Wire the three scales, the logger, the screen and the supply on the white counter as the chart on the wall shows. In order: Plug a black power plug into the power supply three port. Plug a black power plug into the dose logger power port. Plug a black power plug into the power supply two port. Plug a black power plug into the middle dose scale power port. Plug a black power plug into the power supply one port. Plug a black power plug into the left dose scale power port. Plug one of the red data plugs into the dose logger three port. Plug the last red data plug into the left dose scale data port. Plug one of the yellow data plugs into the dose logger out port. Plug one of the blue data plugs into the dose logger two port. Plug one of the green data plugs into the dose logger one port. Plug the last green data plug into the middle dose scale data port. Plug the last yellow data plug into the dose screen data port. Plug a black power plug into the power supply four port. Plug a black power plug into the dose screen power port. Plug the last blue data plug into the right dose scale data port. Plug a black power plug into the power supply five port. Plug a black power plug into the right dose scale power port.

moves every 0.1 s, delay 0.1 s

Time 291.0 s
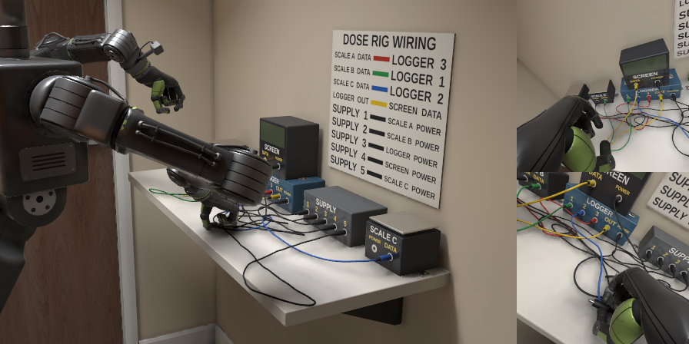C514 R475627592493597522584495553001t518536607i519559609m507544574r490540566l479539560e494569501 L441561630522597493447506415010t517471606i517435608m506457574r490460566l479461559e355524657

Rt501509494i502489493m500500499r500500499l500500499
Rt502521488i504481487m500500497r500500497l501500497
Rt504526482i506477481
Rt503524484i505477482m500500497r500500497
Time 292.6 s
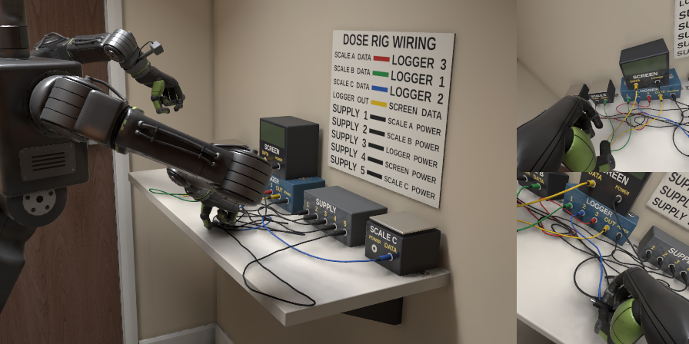C514 R475627592493597522584495553000t516538605i518557608m507545563r490541557l479540552e494569501 L441561630522597493447506415010t517471606i517435608m506457574r490460566l479461559e355524657

R497490498
R499482495
R501477493
R500483494
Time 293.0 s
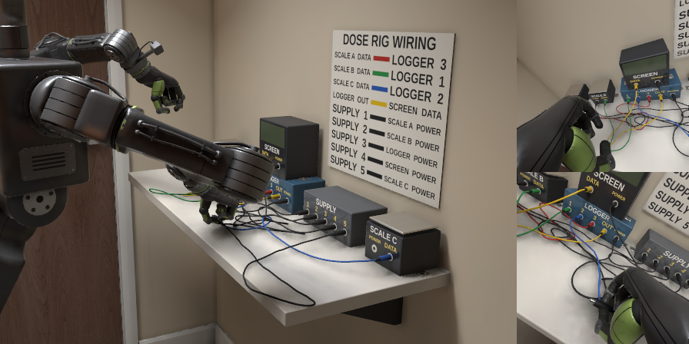C514 R475621591493597522584495553000t516538605i518557608m507545563r490543556l478541551e494567500 L441561630522597493447506415010t517471606i517435608m506457574r490460566l479461559e355524657

Re502494500
hold
R499499500500499500500
hold
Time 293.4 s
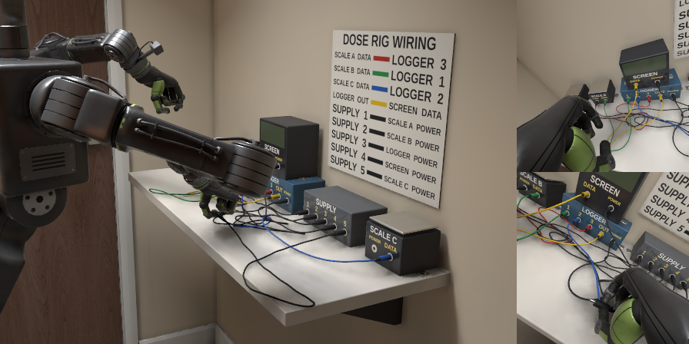C514 R475619590493597522584495553000t516538605i518557608m507545563r490543556l478541551e495565499 L441561630522597493447506415010t517471606i517435608m506457574r490460566l479461559e355524657

hold
hold
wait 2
R497508498
R494517496
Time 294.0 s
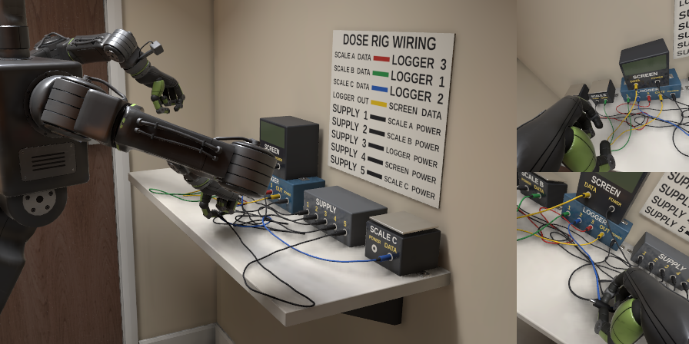C514 R475619590493597522584494554000t516538605i518557608m507545563r490543556l478541551e495564499 L441561630522597493447506415010t517471606i517435608m506457574r490460566l479461559e355524657

R493517496
R494511497
R496507498
R498504498
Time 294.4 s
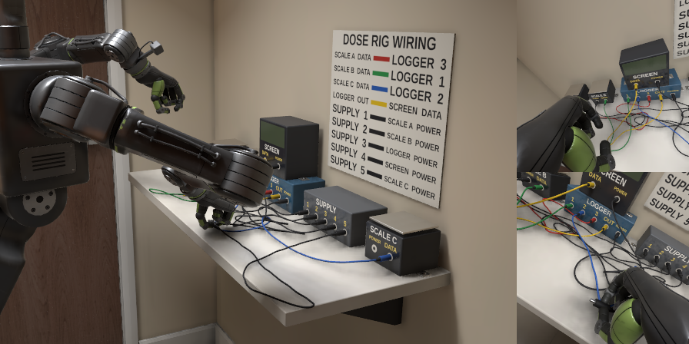C514 R472626588492597521584495554000t516538605i518557608m507545563r490543556l478541551e494568498 L441561630522597493447506415010t517471606i517435608m506457574r490460566l479461559e355524657

hold
R500500499
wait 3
Rt505522485i505478483m500500501r500500501l500500501
Rt503511494i503488491m500499505r500498503l501499502
Rt502497500i500502498m500498508r500497506l501499505
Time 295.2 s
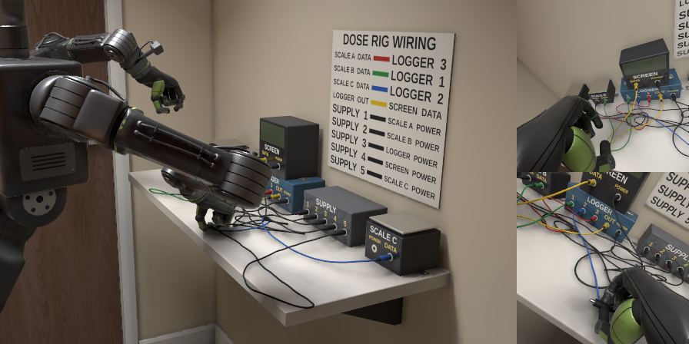C514 R472627588492597521584495554000t516538605i518557608m507545563r490543556l478541551e493569498 L441561630522597493447506415010t517471606i517435608m506457574r490460566l479461559e355524657

Rt501492501i499507499m499500506r500498508l501498507
Rt501491501i499508499m499500503r500499507l500499506
Rt501492501i499507500m500500502
Rt500497501i499502501m500500502l500500502
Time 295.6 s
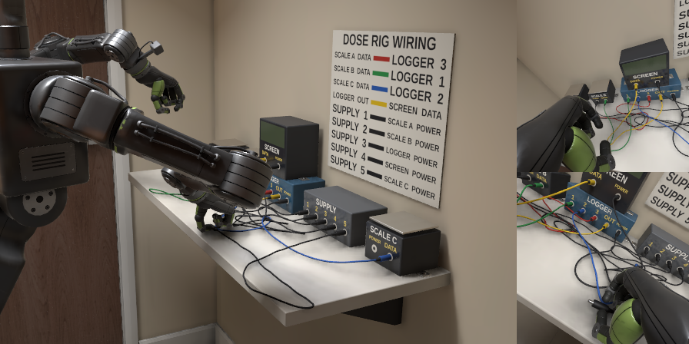C514 R472627588492597521584495554007t517531606i518563607m506544570r490540564l479539558e493569498 L441561630522597493447506415010t517471606i517435608m506457574r490460566l479461559e355524657

Rt500500501i500499500m500500502
Rt500501500m500500503
Ri500499500m500500502
Rt500501499m500500502
R499498500
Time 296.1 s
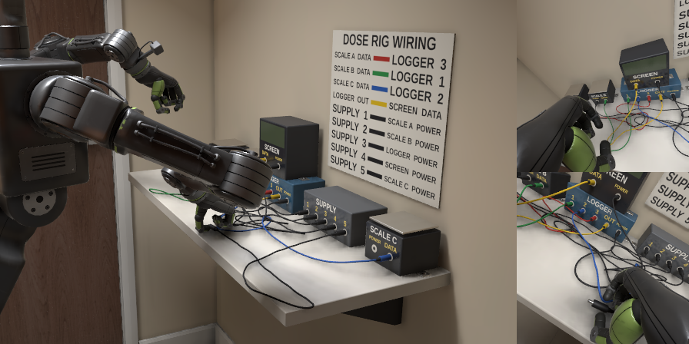C514 R472627588492597521584495554010t518529607i518565608m506543574r490540566l479539560e493569498 L441561630522597493447506415010t517471606i517435608m506457574r490460566l479461559e355524657

hold
R500498500
R501496500
R501491500
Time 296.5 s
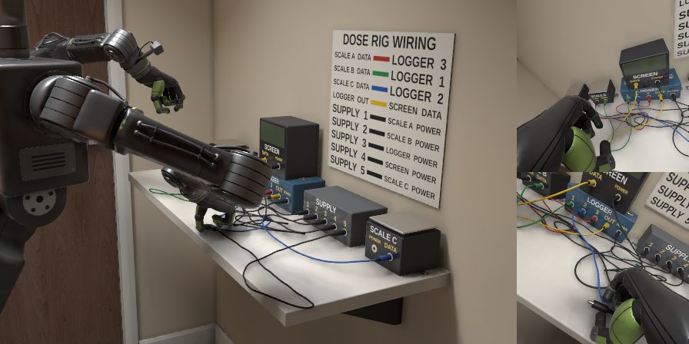C514 R472626588492597521584495554010t518530606i517565608m506543574r490540566l479539560e493569498 L441561630522597493447506415010t517471606i517435608m506457574r490460566l479461559e355524657

R500484500
R499478499e504488502
R499480499
hold
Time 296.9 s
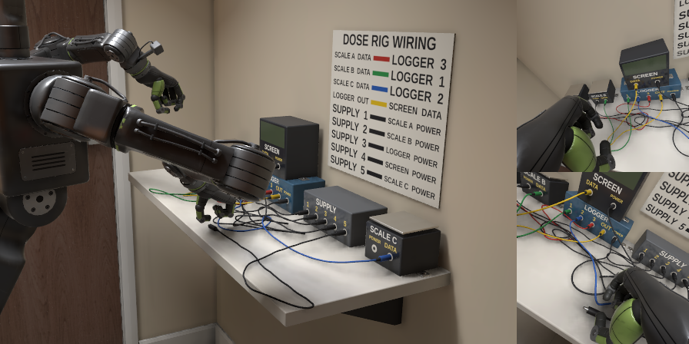C514 R473619588493597522584494554010t518530606i517565608m506543574r490540566l479539560e495566498 L441561630522597493447506415010t517471606i517435608m506457574r490460566l479461559e355523657

hold
hold
R499512500500494500500t500501500i500498499
R499523500500488500500t500506498i501494497m500500498r500500498l500500498
